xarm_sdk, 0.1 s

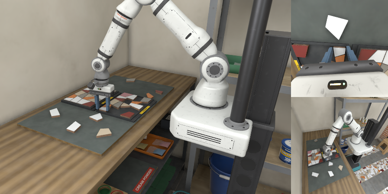R 545 123 40, 0 0 -100, 99 17 0, 45. Base. Camera -115 985 573, 41 -82 -40, -89 -46 4
arm.set_servo_cartesian([545.1, 122.9, 39.7, -179.7, 0.2, 99.8])
arm.set_gripper_position(345)
base.move(0.0, 0.0, 0.0)

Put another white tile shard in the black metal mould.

arm.set_servo_cartesian([545.6, 132.8, 51.6, -179.8, 0.2, 99.8])
base.move(0.1, 0.0, 0.0)
